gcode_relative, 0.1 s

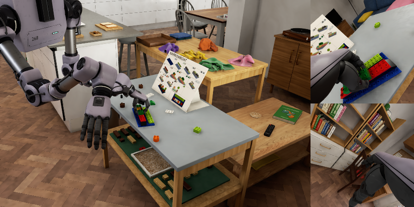R 663 -347 340, 5 -28 -96, 52 -81 27, 96, tips 15 -12 123, 26 105 124, 5 106 125, -16 106 122, -40 102 103. L 407 320 51, 0 0 -100, -75 -66 0, 30, tips 14 -22 124, 22 -68 125, 5 -68 125, -12 -43 56, -28 -40 51. Base. Camera 1171 -943 869, -42 78 -46, 88 47 1

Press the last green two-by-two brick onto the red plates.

T2 G91 G1 X-0.2 Y0.5 Z7.1 A0.0 B0.0 C-0.3 S40.1
T2 M100 (thumb) 0.5 3.8 0.1
T2 M100 (index) 0.5 -3.8 0.0
T2 M100 (middle) 0.0 -3.8 0.0
T2 M100 (ring) -0.1 0.2 2.1
T2 M100 (little) -0.1 0.5 2.0
